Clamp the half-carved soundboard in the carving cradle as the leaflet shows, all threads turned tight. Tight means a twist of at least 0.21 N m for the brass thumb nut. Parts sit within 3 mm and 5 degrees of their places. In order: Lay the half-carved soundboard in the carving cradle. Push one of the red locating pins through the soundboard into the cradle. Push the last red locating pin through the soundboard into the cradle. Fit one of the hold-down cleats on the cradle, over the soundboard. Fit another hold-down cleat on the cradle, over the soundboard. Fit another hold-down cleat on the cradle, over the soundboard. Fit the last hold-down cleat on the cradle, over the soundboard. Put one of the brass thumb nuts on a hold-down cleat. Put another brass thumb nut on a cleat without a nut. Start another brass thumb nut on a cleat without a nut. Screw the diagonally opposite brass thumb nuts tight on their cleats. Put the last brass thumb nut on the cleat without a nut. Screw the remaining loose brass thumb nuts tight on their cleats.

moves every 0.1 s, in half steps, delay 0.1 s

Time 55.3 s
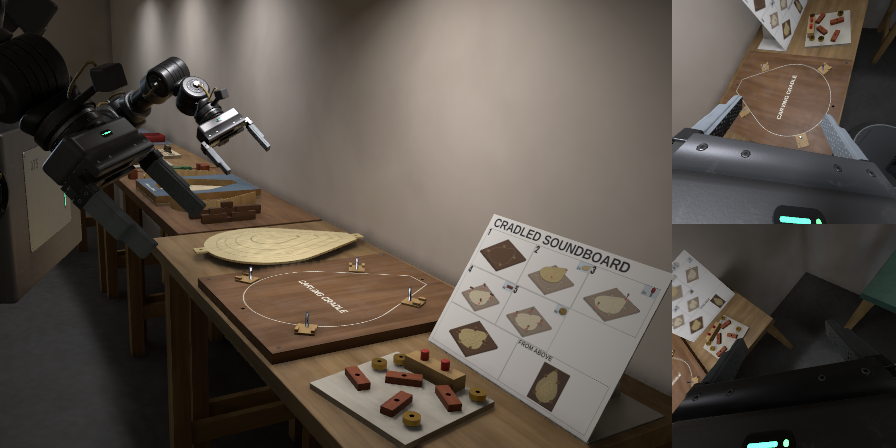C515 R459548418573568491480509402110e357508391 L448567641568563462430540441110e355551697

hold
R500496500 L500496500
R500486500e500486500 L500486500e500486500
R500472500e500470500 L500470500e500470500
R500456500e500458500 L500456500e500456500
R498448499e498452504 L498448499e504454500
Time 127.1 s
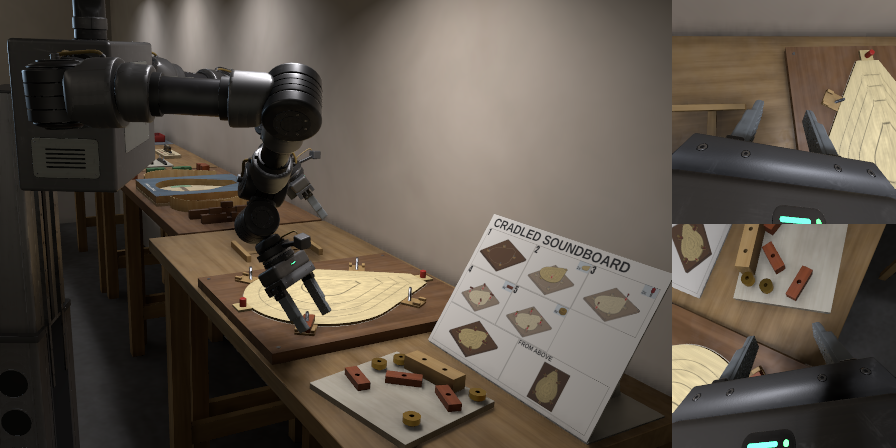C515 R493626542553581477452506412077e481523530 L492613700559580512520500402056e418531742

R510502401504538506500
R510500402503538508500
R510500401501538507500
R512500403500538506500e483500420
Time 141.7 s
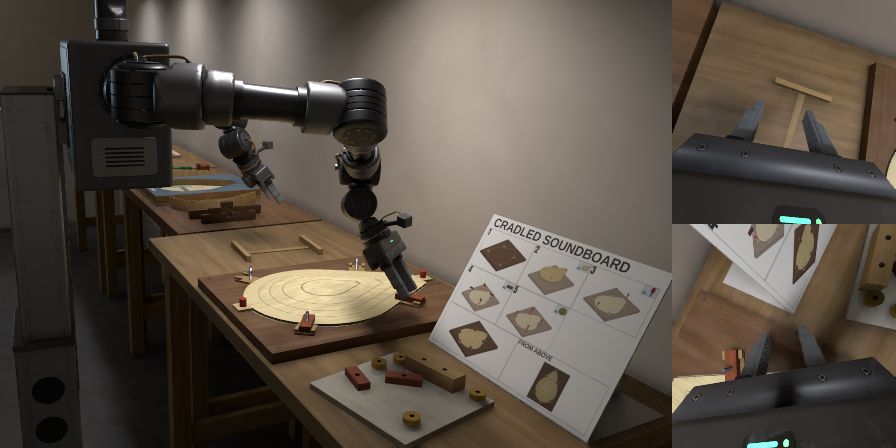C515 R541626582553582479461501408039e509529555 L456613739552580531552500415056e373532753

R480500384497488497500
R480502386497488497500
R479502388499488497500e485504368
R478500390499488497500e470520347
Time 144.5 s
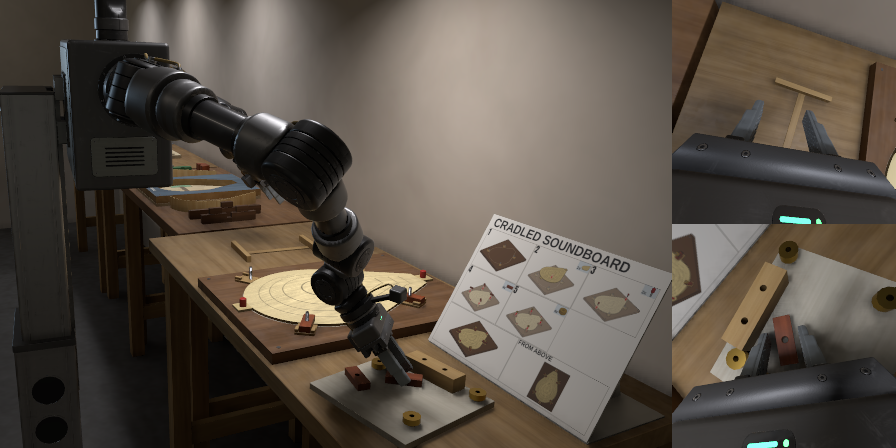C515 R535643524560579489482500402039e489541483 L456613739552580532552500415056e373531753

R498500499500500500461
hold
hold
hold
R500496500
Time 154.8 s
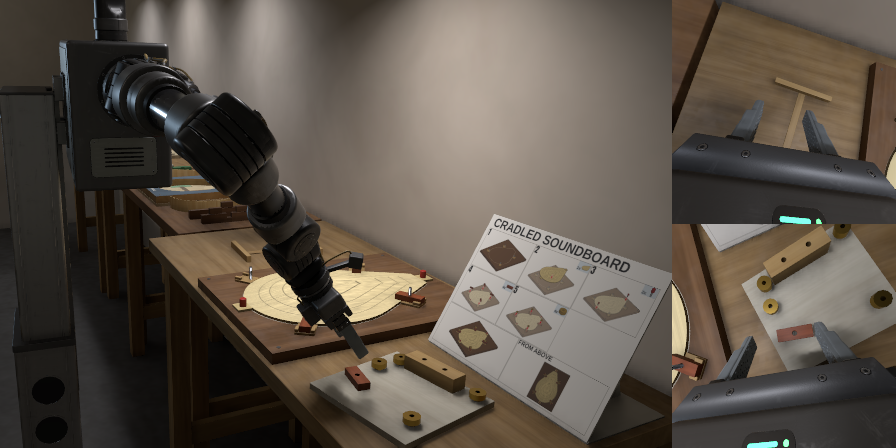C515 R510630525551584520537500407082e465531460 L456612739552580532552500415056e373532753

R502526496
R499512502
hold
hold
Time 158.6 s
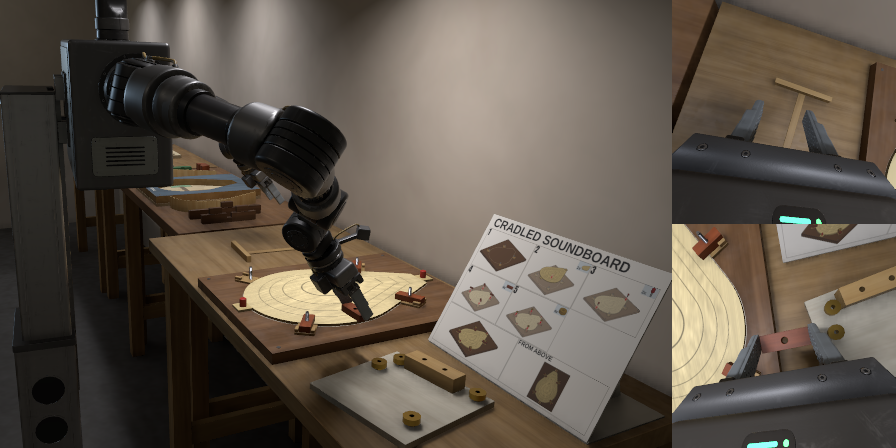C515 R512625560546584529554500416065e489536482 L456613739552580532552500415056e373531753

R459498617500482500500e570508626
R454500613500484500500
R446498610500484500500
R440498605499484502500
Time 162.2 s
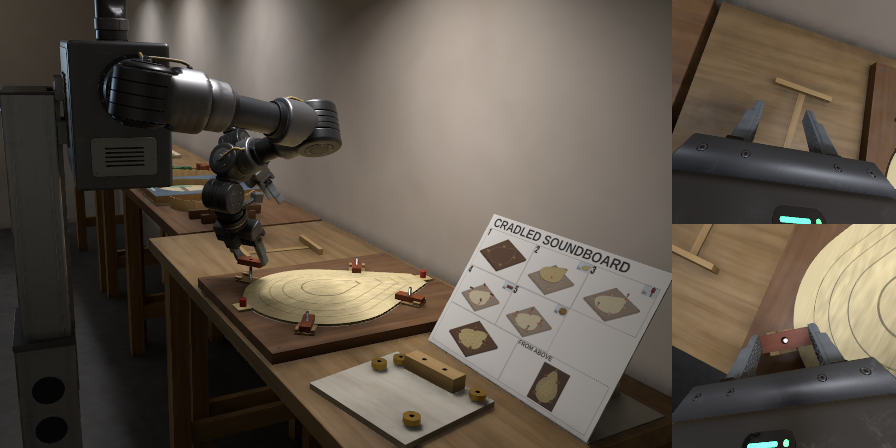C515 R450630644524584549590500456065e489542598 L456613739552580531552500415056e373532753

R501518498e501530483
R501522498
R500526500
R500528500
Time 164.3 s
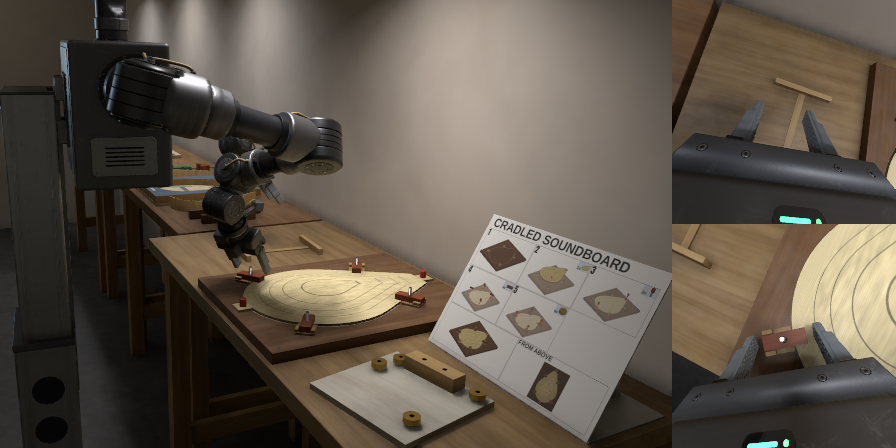C515 R451633642524584549589500455077e490550592 L456613739552580532552500415056e373531753

R564462429498524499500e517422505
R578482415501528498500e528444479
R584496407501530498500e537474452
R584500407500530500500e541484432
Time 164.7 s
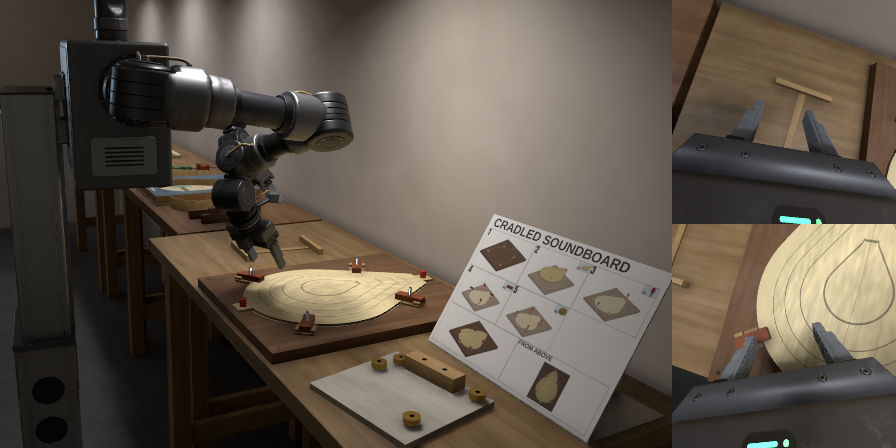C515 R463626629532584545581500442077e494537592 L456613739552580531552500415056e373532753

R584500407500530500500
R581500408501530498500
R582500406499530497500
R582500406499532497500
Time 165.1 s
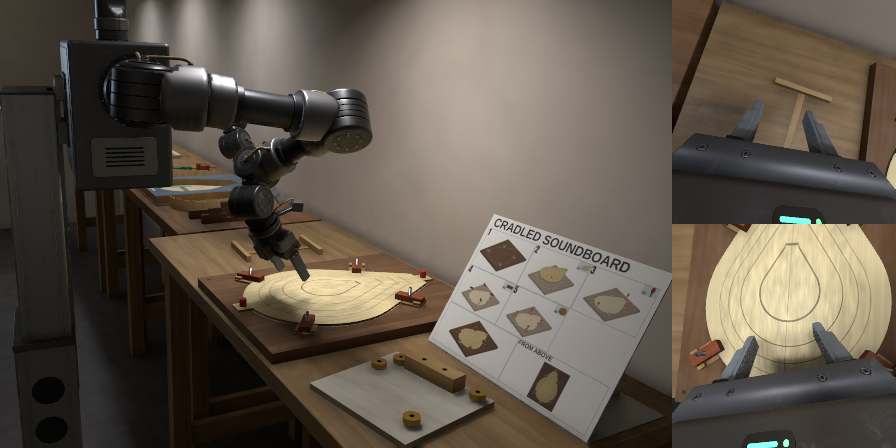C515 R480626610541583537567500426077e503535576 L456613739552580531552500415056e373532753

R582500406496532498500e532498375
R580500405496530498500e522496366
R582500404497530497500
R582500406499530497500e503496356
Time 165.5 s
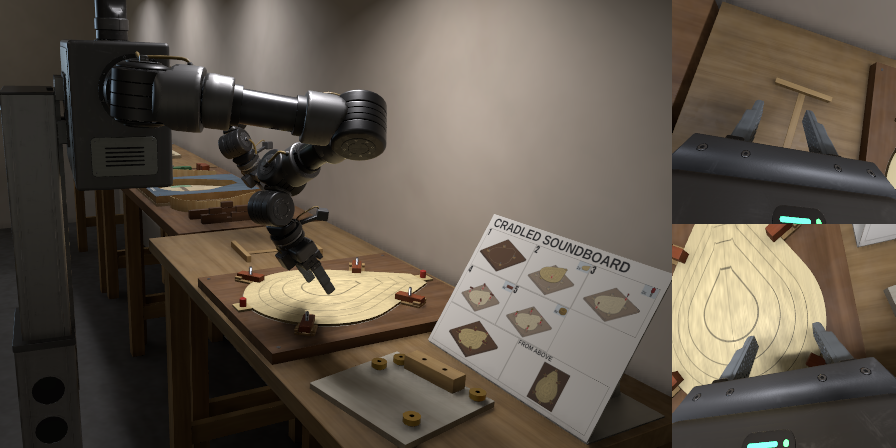C515 R496626591549583526550498413077e509534552 L456613739552580531552500415056e373531753

R579500407499530497500e491498358
R580498405497532497500e485498367
R580498405497532497500e478494381
R580500405499530497500e466502378
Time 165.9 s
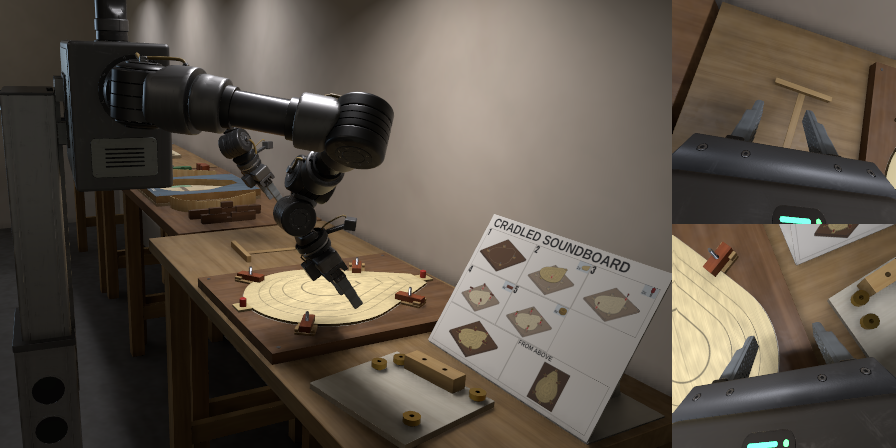C515 R512626572555583513530496405077e509533524 L456612739552580532552500415056e373532753

R579500407500530496500e465506391
R580498405500530496500e465498406
R577498406500530496500e468492424
R577498406502528496500e466488434
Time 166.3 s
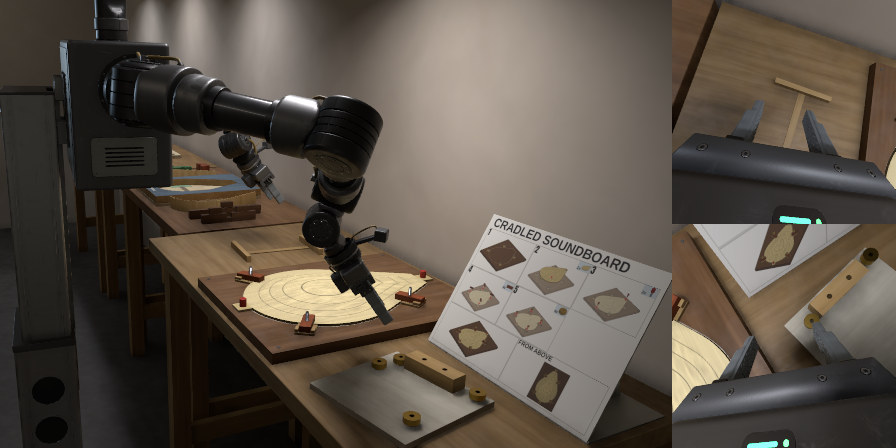C515 R528626553558582501510495401077e502533502 L456612739552580532552500415056e373531753

R576498408502528496500
R577498406504528495500
R576498408504528495500
R577500406503530497500
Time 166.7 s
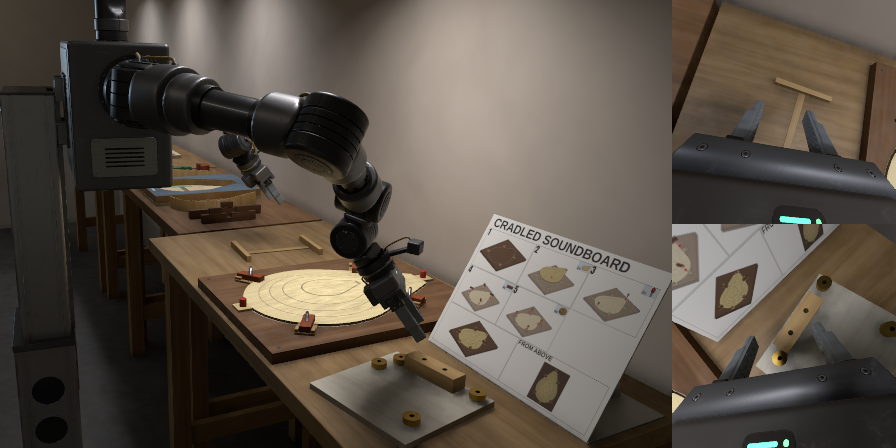C515 R543626534559580491490496401077e496531490 L456613739552580531552500415056e373532753

R576502410503528497500e490496483
R569508416503526497500e494500493
R554524436502520496500e502508501
R535538458502512496500
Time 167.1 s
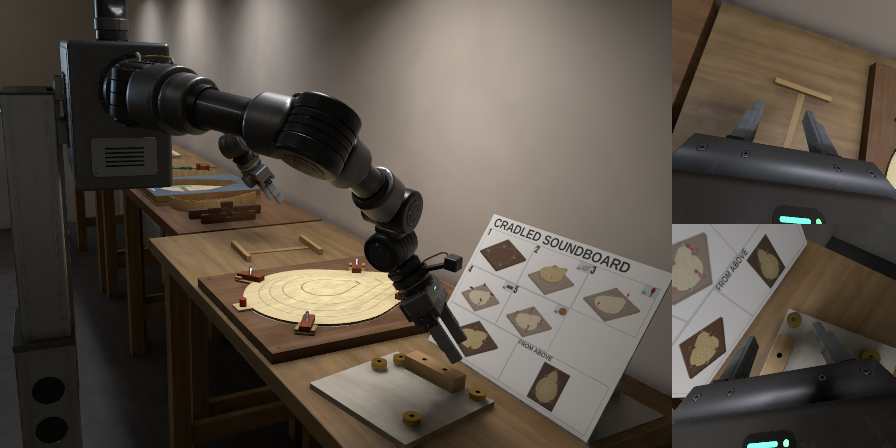C515 R558627517558579482471499404077e493531486 L456612739552580532552500415056e373532753

R517542479501506498500
R505532493
R500518500
hold
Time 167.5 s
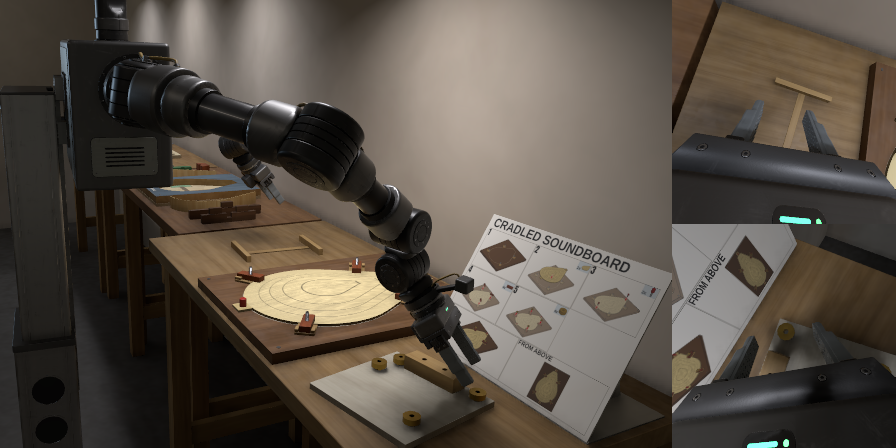C515 R561634513558579480467500406077e494535488 L456613739552580532552500415056e373532753

hold
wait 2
R500500500500500500462
hold
hold
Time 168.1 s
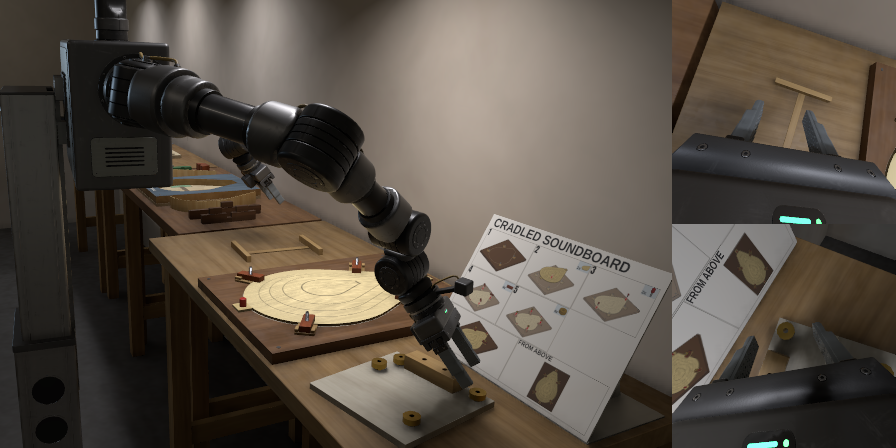C515 R561635513558579480467500406077e494535488 L456613739552580532552500415056e373532753

hold
hold
hold
hold
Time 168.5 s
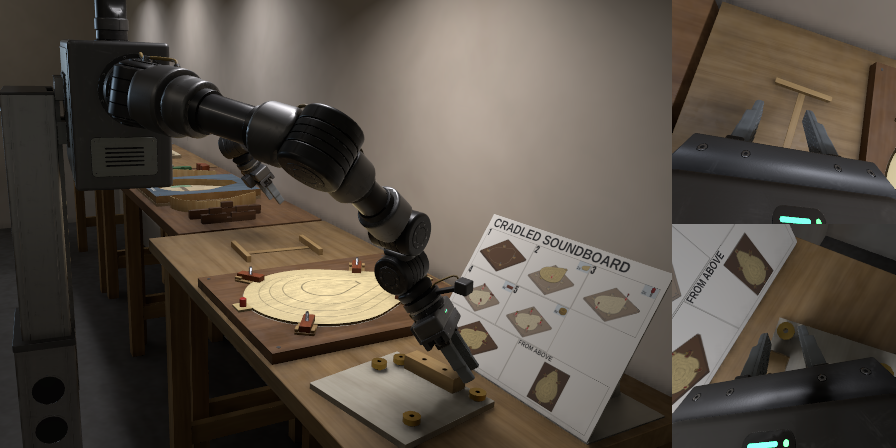C515 R561635513558579480467500406039e494535488 L456613739552580532552500415056e373532753

R505510498
R510524496
R514534493
R516536492
R518530494
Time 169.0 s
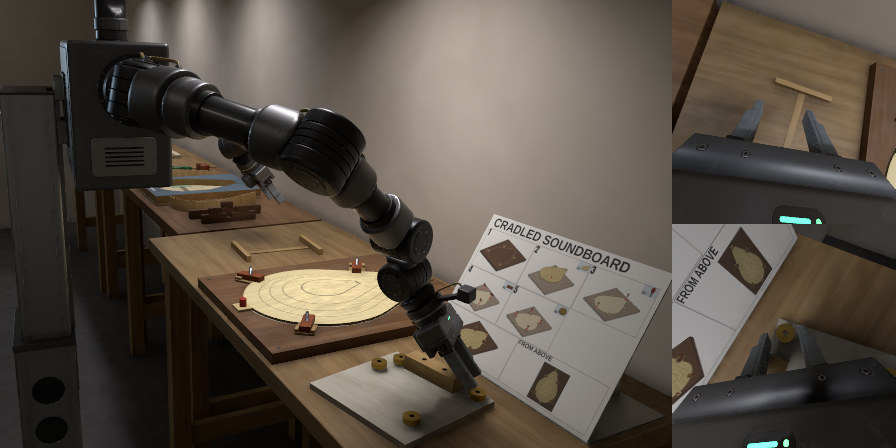C515 R563639512558579479467500406039e495538490 L456613739552580532552500415056e373532753

R512522496
hold
R500504500
hold
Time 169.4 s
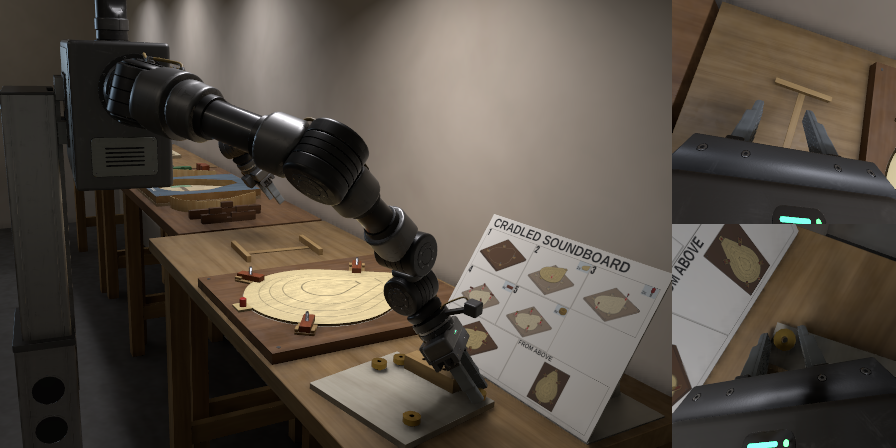C515 R566643511558579479467500406039e496541493 L456613739552580532552500415056e373532753

hold
R500498500501500498461
hold
hold
R500500500
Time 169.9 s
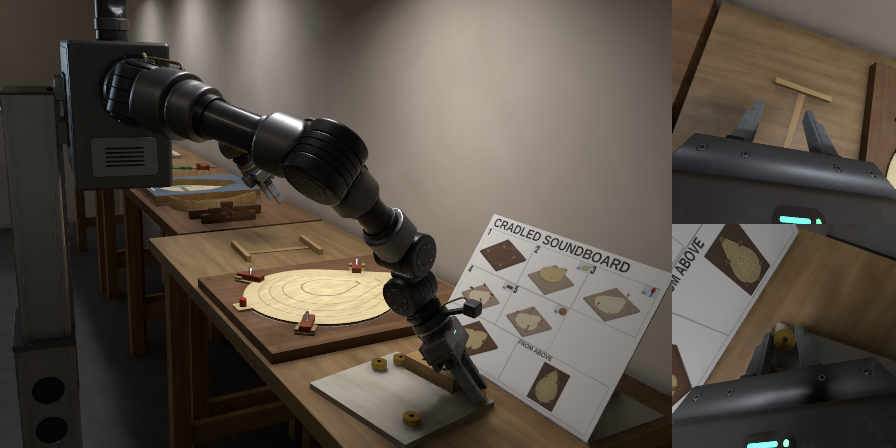C515 R566643511559578480467500406028e496541492 L456613739552580532552500415056e373532753

R500490500
R500472500
R499448502
R496430509499498502500e494458478
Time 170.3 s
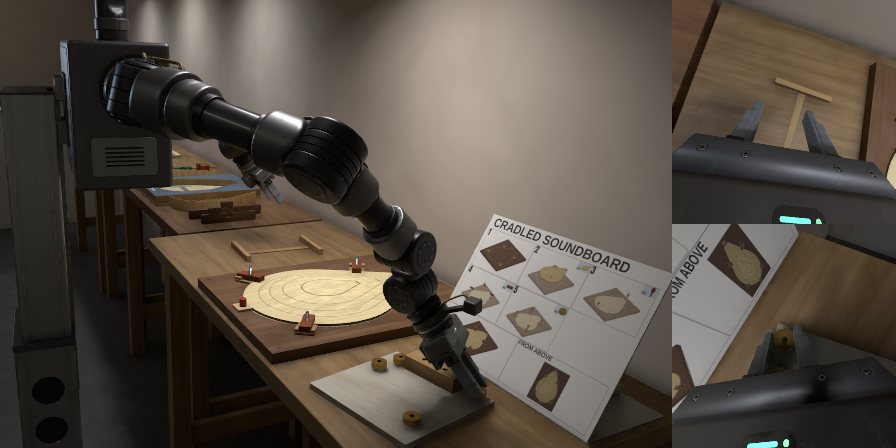C515 R566641511559578480467500406027e495540492 L456613739552580532552500415056e373532753

R490426530499492502500e498452484
R481434563499484502500
R471458592497478501500
R467480607497474501500
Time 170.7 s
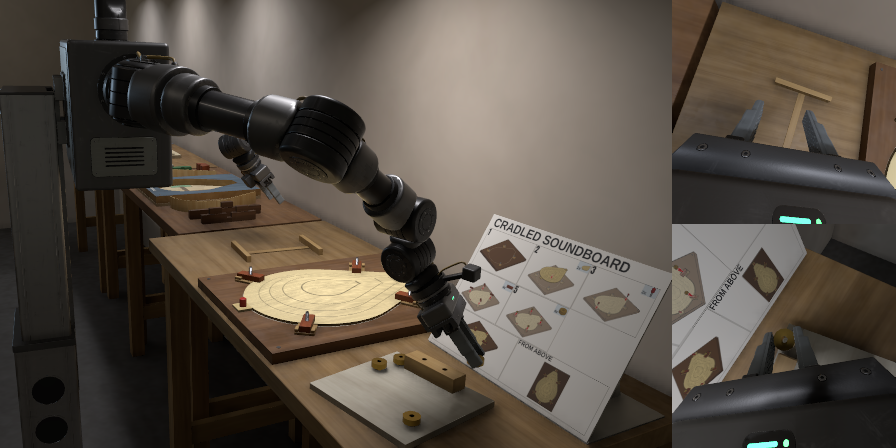C515 R564628517559579483472500404027e494532488 L456613739552580532552500415056e373532753

R465494613497472501500
R464498615497470501500
R463500612499470502500e526498547
R463500612499470502500
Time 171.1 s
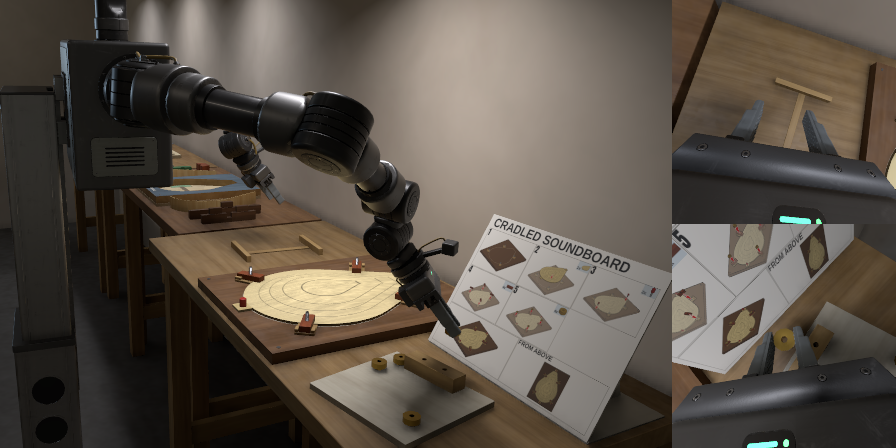C515 R557625539561579493491498400027e498531495 L456613739552580532552500415056e373532753

R461498616501470503500
R463498617502470501500
R462498614502468501500
R462498614502468501500e520504556
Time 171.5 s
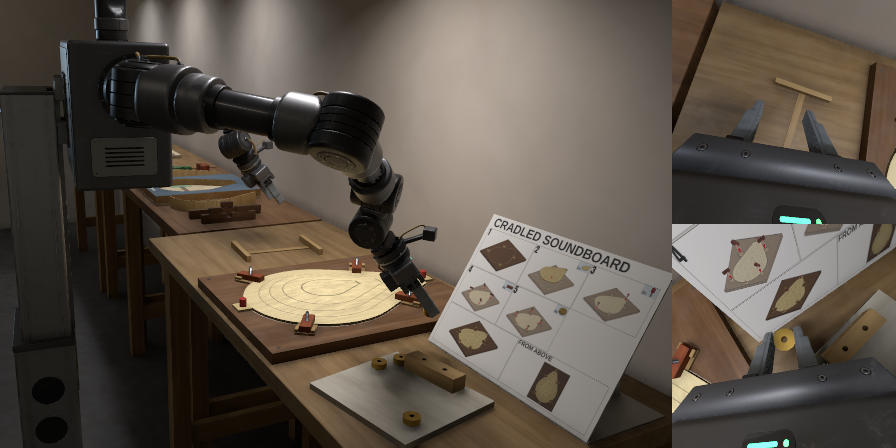C515 R549625562560580505512498401027e503532505 L456613739552580532552500415056e373532753

R462498614504468502500e519500560
R461498616504468502500e517502563
R459498615504468502500e513508564
R460498613504470502500e512508565
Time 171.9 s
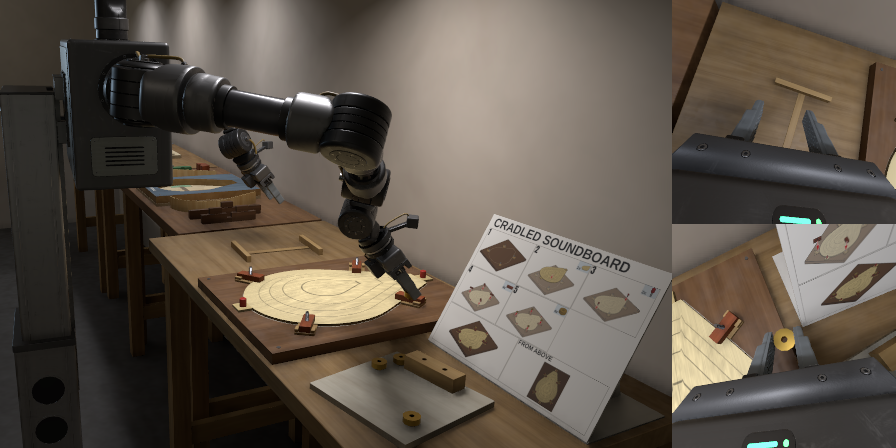C515 R542625585557580520533499406027e507533517 L456612739552580532552500415056e373531753

R460498613502470501500e512504570
R460498613502468501500e507508572
R460498613502468501500e505506571
R458498613502470501500e505504573
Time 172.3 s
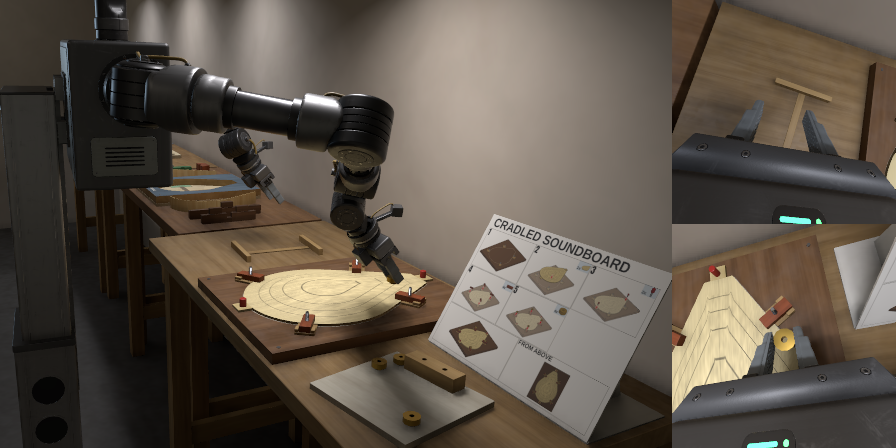C515 R533624611550580534555501417027e510534535 L456613739552580532552500415056e373532753

R460496613503470499500e501502576
R458498613503470499500
R461496611501470498500
R459498611501470498500
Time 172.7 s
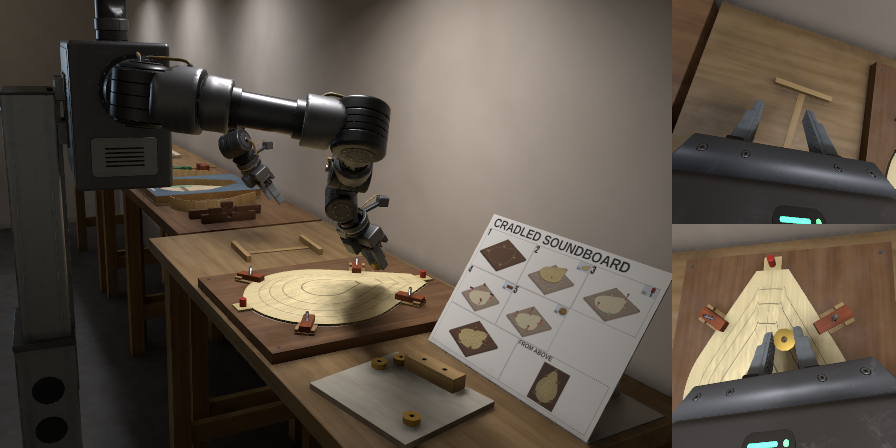C515 R526624630543579543569502428027e510535547 L456613739552580532552500415056e373532753

R460496609501470498500
R461498605499472497500
R466502594499476497500e479504578
R471512577501480498500e479506567
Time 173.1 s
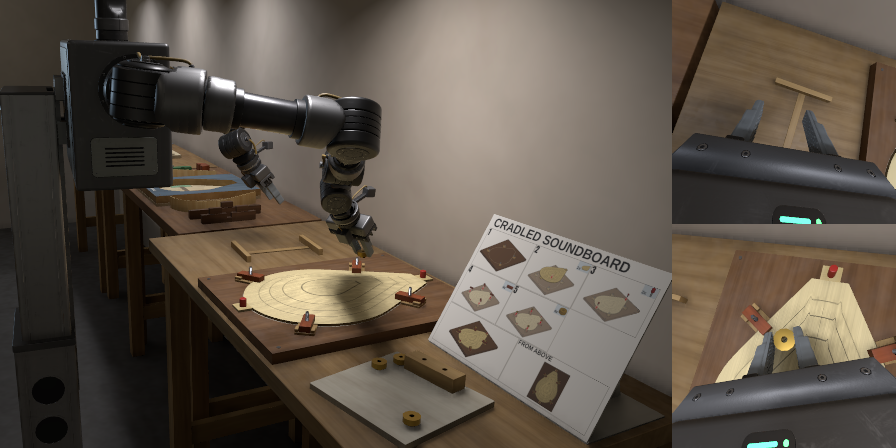C515 R518624652534579551583500444027e507537563 L456613739552580532552500415056e373532753

R480520550501486498500e483516541
R489522526e488520523
R497518507
R500510500
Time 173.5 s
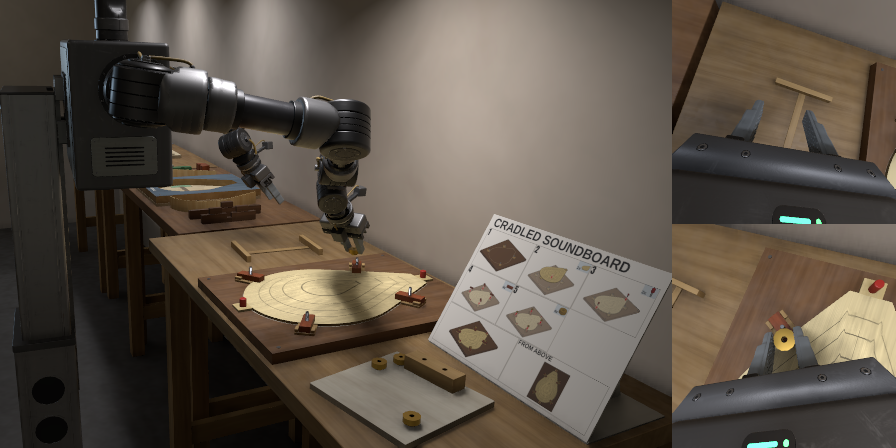C515 R514627664530579554588499453027e503539573 L456613740552580531552500415056e373532753

hold
hold
hold
hold
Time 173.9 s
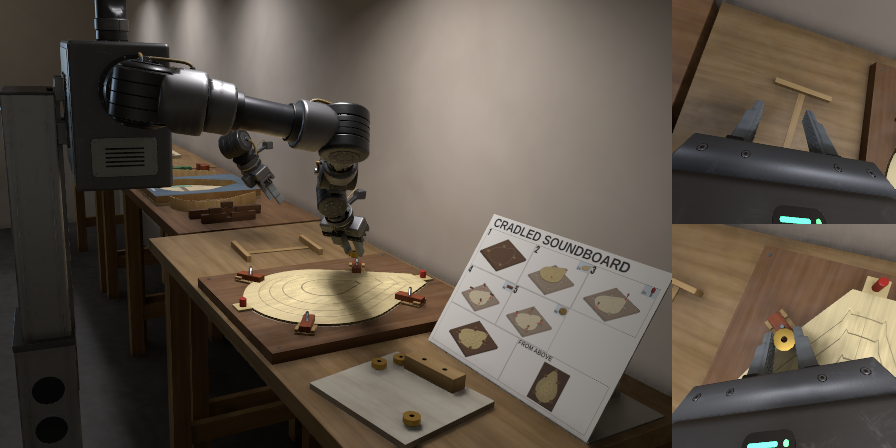C515 R514629664530579554588499452027e503540573 L456613739552580532552500415056e373532753

hold
hold
hold
R502498505
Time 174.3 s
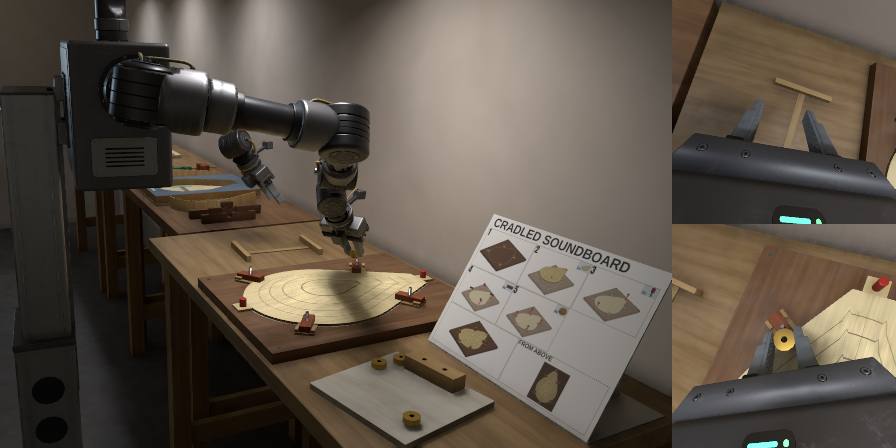C515 R514629664530579554588499452027e503540573 L456613739552580532552500415056e373532753

R505500513
R509500521
R510502523
R509500521
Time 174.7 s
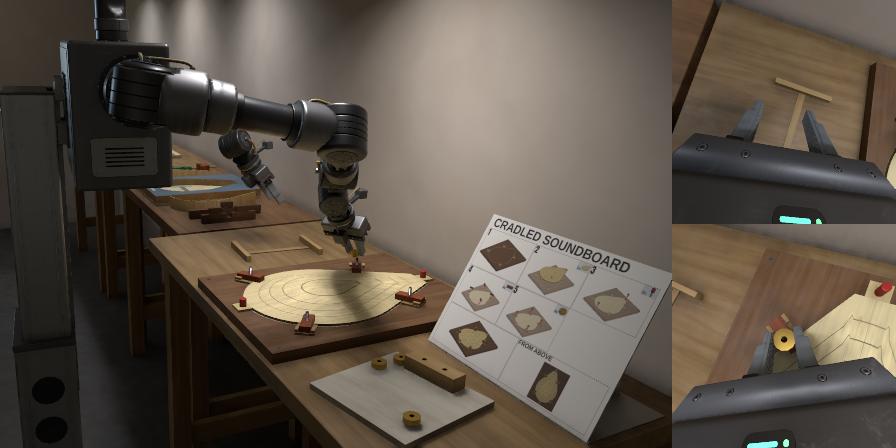C515 R515629667530579554588499452027e502541575 L456613739552580532552500415056e373532753

R505500515
R504502506
R502506501
R501510498
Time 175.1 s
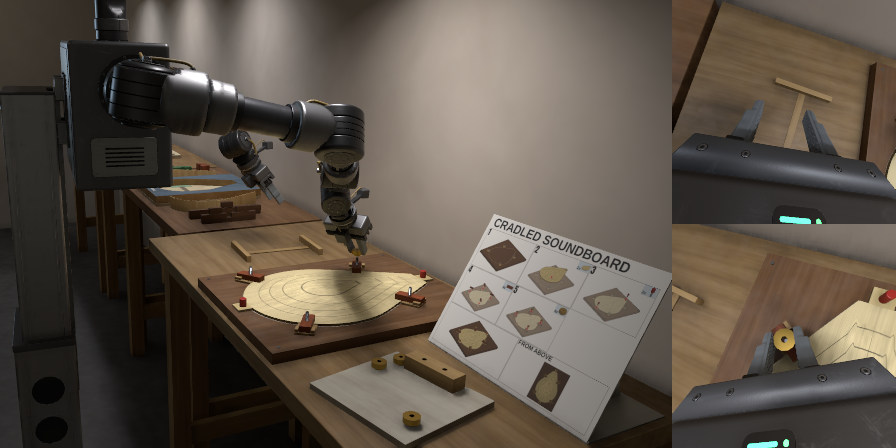C515 R516629670530579554588499452027e501542578 L456613739552580531552500415056e373532753

R500512500
R500514500
R500516500
R498514499
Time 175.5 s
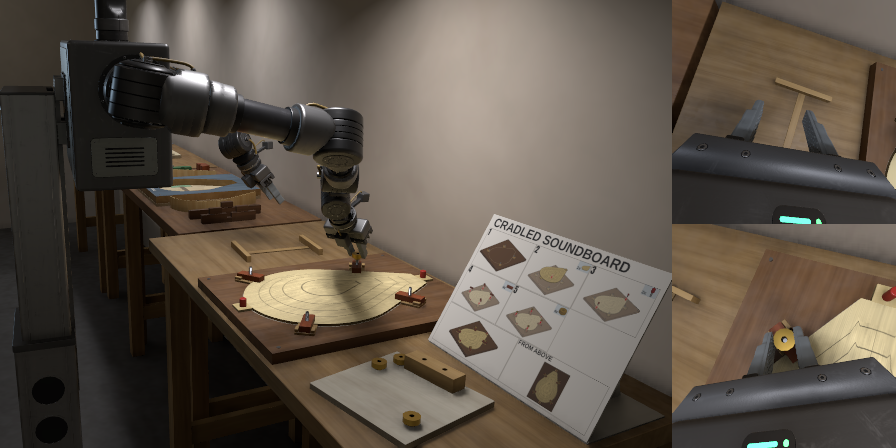C515 R516632670530579554588499452027e500543579 L456613739552580531552500415056e373532753

R498512499
R500508500
hold
R500500500
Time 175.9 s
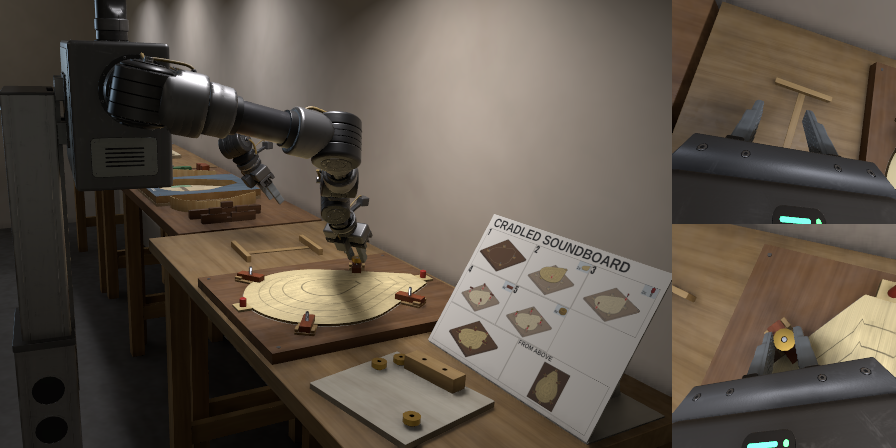C515 R516634670530579554588500452027e500545579 L456613739552580532552500415056e373532753

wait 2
R500500500500498500519
hold
R500500500500500500500
hold
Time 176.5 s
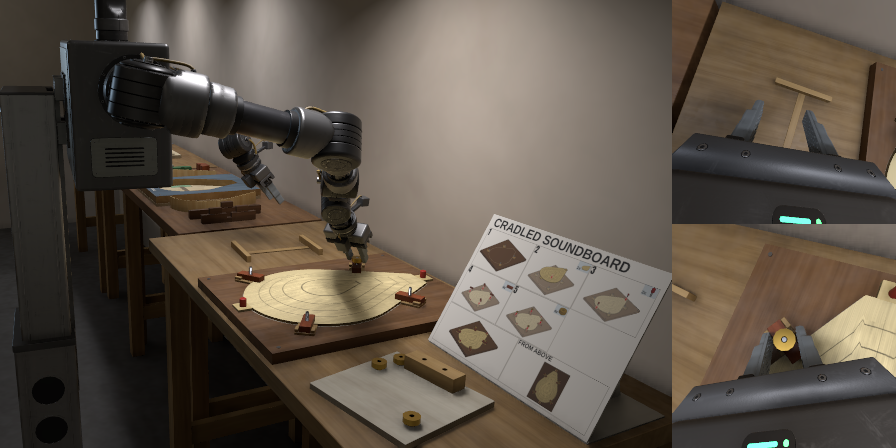C515 R516634670529579554588500453041e500545579 L456613739552580532552500415056e373532753

hold
hold
R500488496
R500466489
R503454467499506502500
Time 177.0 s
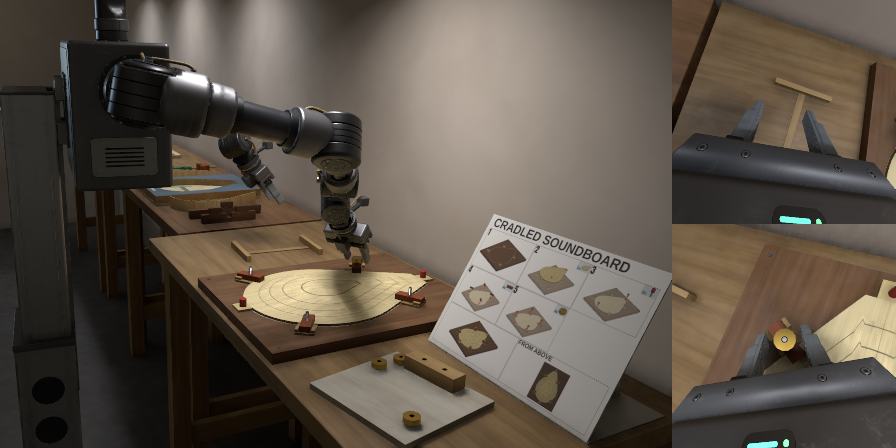C515 R516634670529579554588500453046e500545579 L456613739552580531552500415056e373532753

R503460434499512502500
R504476406499516502500
R504490389498518504500e529482413
R506498384498518504500e526482411
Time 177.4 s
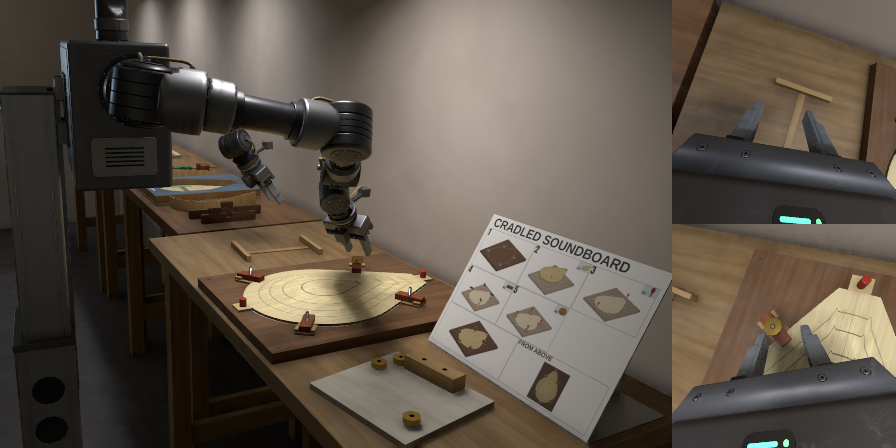C515 R517626659532579552585500447046e505539568 L456613739552580531552500415056e373532753

R505500381498518504500
R505502383499520502500
R505502383499520502500
R505502381497520503500
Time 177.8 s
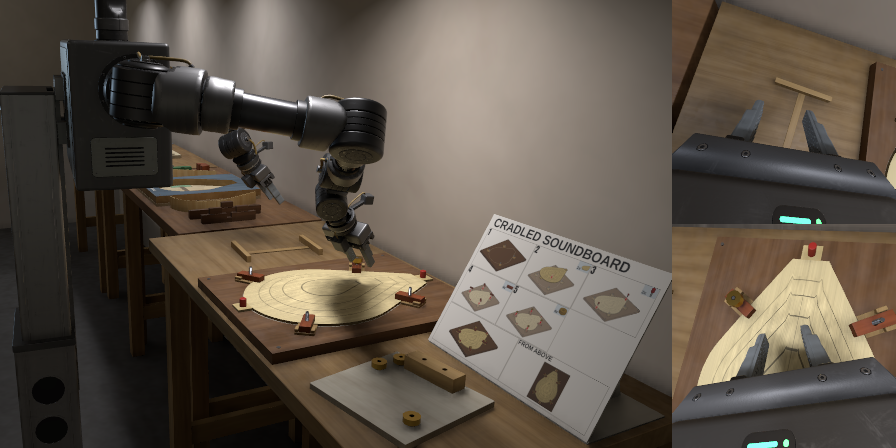C515 R518626632538580546576502435046e510537545 L456613739552580531552500415056e373532753

R506502379497520503500e500490411
R505502381497520501500e498488410
R505502383499520502500e491492406
R504500380499520502500e484492403
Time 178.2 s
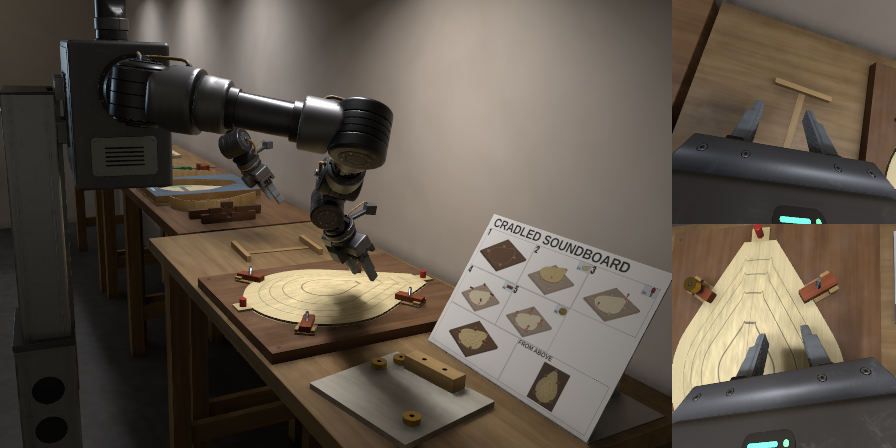C515 R519626611542581540567502426046e509535531 L456613739552580532552500415056e373531753

R505498383497520501500
R505500381497520501500
R505502381497520501500
R504502380497520503500
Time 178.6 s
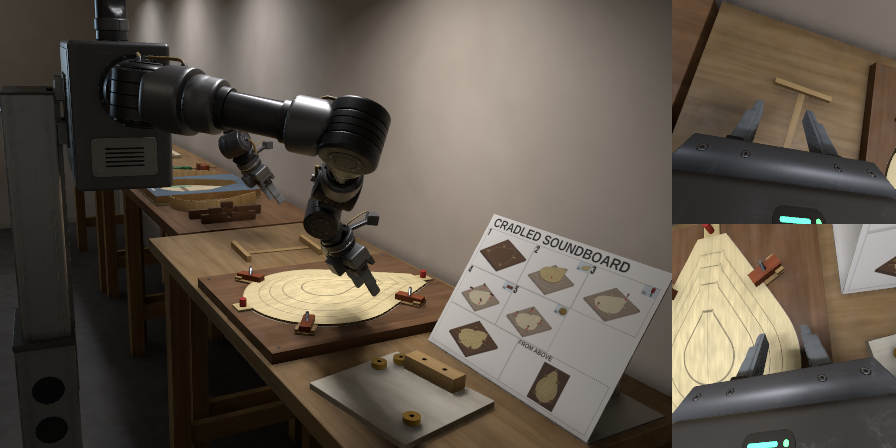C515 R520626588547582533556501417046e505534511 L456613739552580531552500415056e373532753

R503502382497520503500
R505500383499520502500e439504391
R505500381499522502500e432504397
R504504380497520501500e433496405
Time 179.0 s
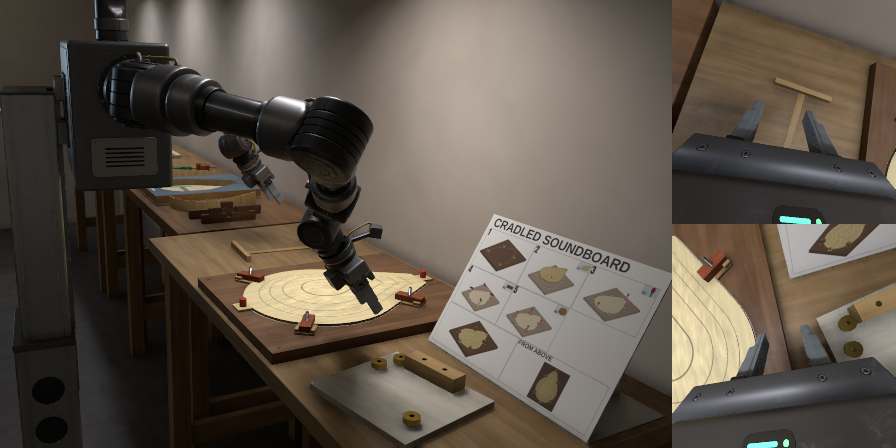C515 R520626564549583525544501410046e496533490 L456613739552580531552500415056e373532753

R503508387497520501500e439490423
R502520406497516501500
R502534432500512500500
R501542461500506500500
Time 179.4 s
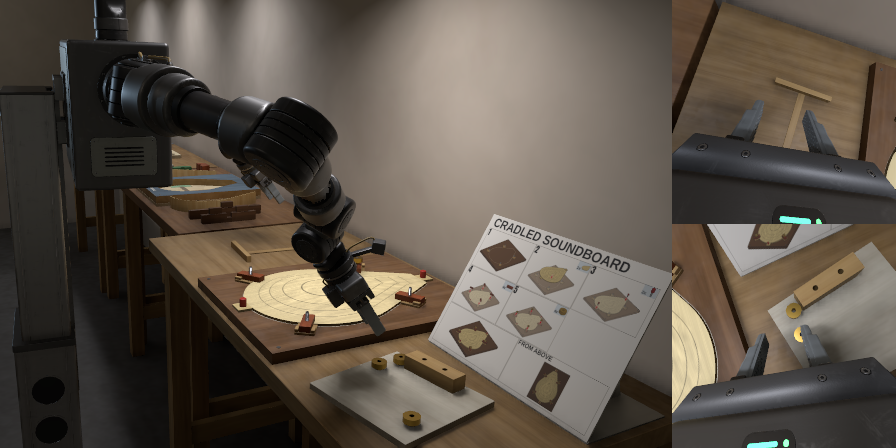C515 R521629540551584517531500405046e481533473 L456612739552580532552500415056e373531753

R501538483
R502524496
hold
R500502500
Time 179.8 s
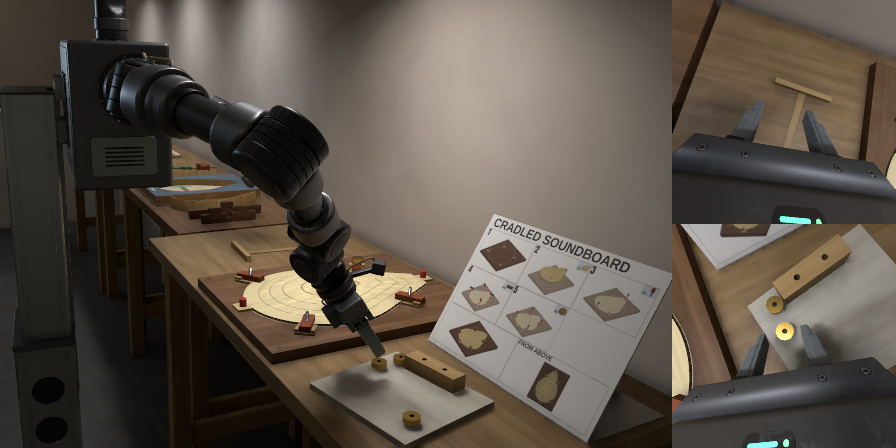C515 R521635536552584516529500404046e481536473 L456613739552580532552500415056e373531753

hold
hold
hold
R503510503500502500500
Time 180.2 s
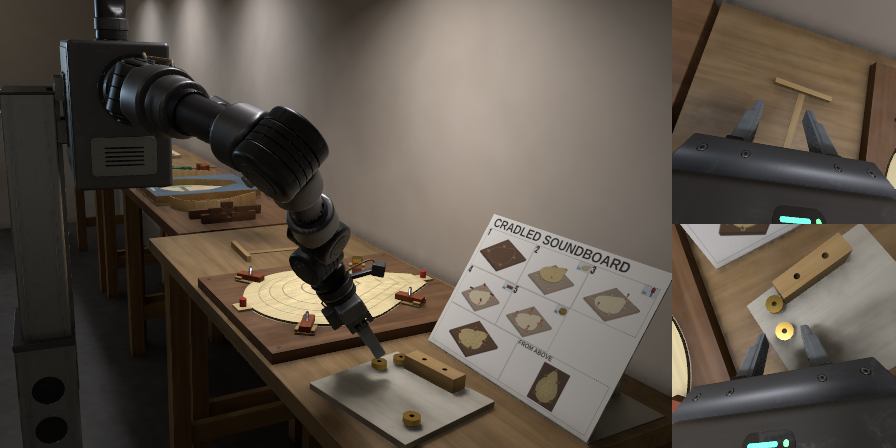C515 R521636536552584516529500404046e481536473 L456613739552580532552500415056e373531753

R507522505
R511532505
R514534503
R513528505
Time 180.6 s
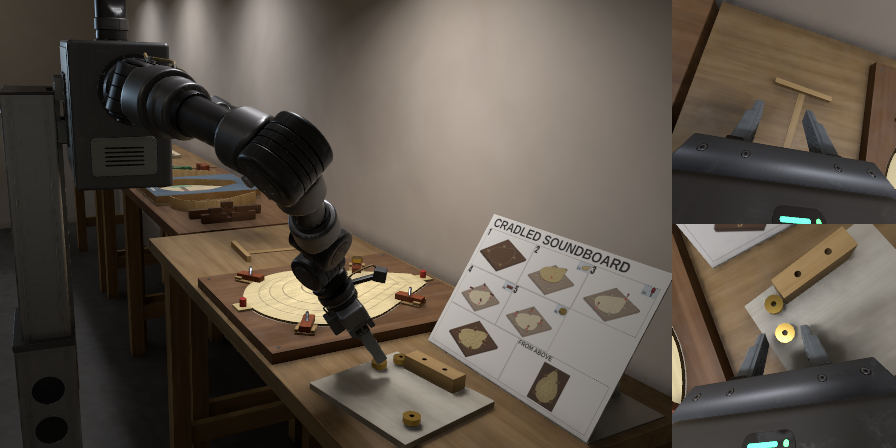C515 R522639537552584516529500404046e483538475 L456613739552580532552500415056e373531753

R509520504
R506510502
hold
hold
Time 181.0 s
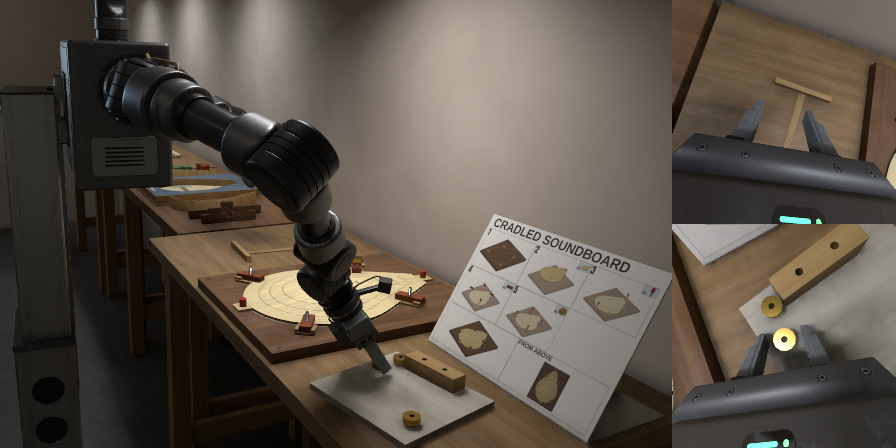C515 R524644538552584516529500404046e485540478 L456613739552580532552500415056e373531753

hold
R500500500501500498460
R500500500501500498460
R499500497500500500460
R500498500500500500469
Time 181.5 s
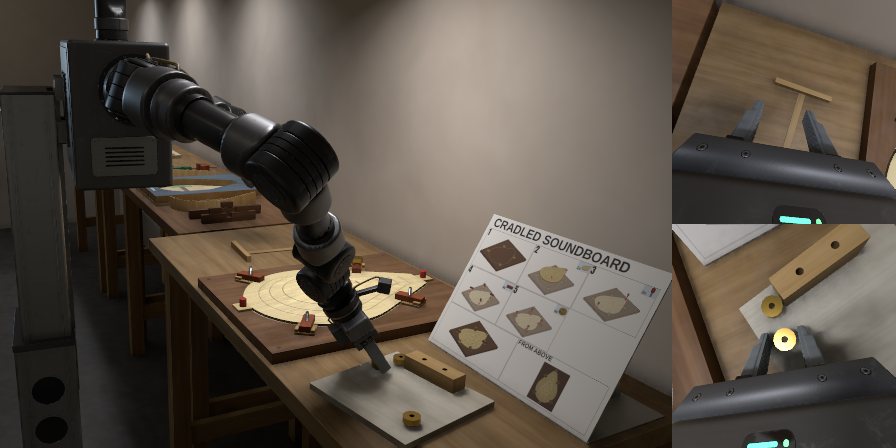C515 R524644538552584516529500404031e485541478 L456613739552580532552500415056e373531753

hold
hold
R500490500
R500472500
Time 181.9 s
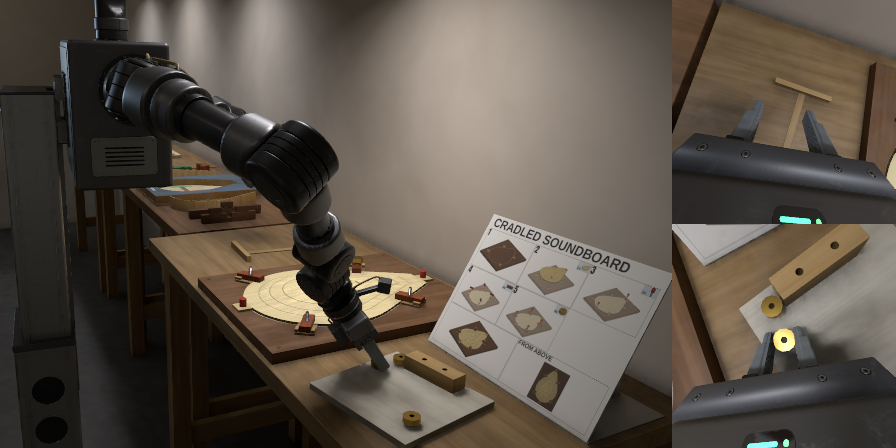C515 R524644538552584516529500404027e485541478 L456613739552580532552500415056e373531753

R497448501
R493428506
R481426525499492502500
R462436551497484501500
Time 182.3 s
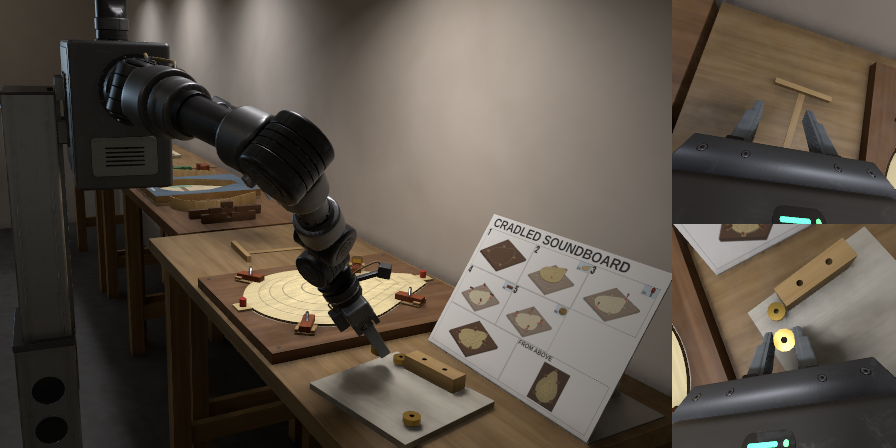C515 R524635538552584516529500404027e482536474 L456613739552580532552500415056e373531753

R445456577497476501500
R435478590498472499500
R433494596500470500500e545512555
R428500596500468500500
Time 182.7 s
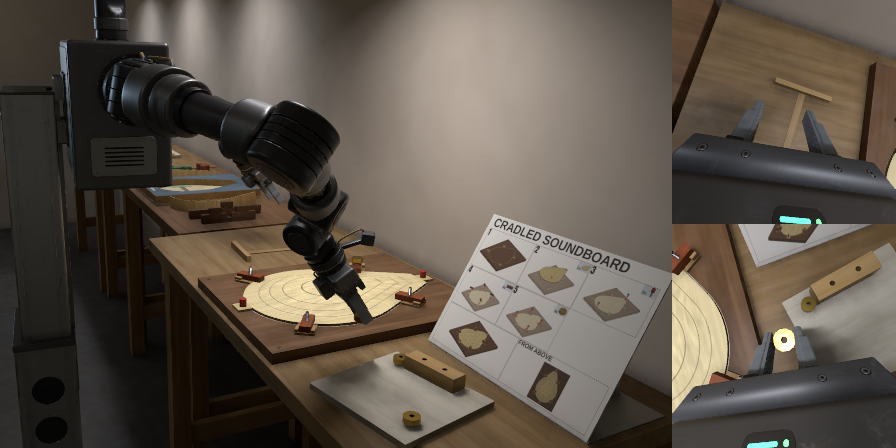C515 R514625551550584522542499409027e486534478 L456613739552580532552500415056e373531753

R428498596500468500500
R428498596499468502500
R428498596501468503500e549516596
R426498595501468503500
